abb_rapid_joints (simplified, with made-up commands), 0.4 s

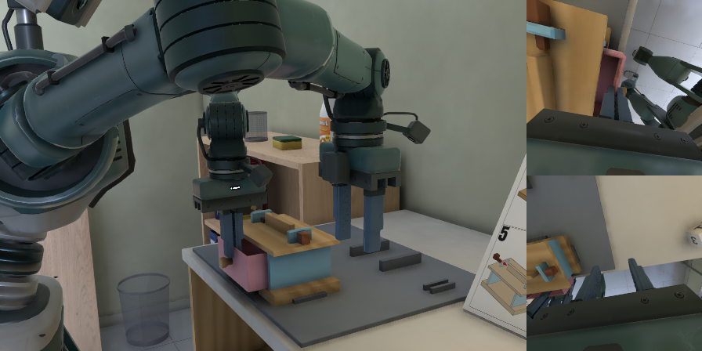R joints 122 57 -120 109 -75 82 36, 427 -277 144, -1 1 -100, 18 -98 -1, 50. L joints 104 1 -104 107 -80 73 21, 308 -71 79, 0 0 -100, -99 -14 0, 3. Torso joints 427. Base. Camera 122 -857 347, 29 94 -18, 95 -30 -4
T_ROB_R: MoveAbsJ [121.5,57.5,-120.2,109.2,-74.6,82.2,36.0], v10, fine, tool0;
T_ROB_R: g_MoveTo 49.7;
T_ROB_L: MoveAbsJ [103.9,0.7,-104.1,106.7,-80.4,73.1,20.9], v10, fine, tool0;
T_ROB_L: g_MoveTo 3.1;
Set_torso [427.4];
Set_base [0.0,0.0,0.0];

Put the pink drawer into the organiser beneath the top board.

T_ROB_L: MoveAbsJ [104.0,0.7,-104.0,106.7,-80.3,73.2,20.9], v10, fine, tool0;
T_ROB_L: g_MoveTo 16.3;
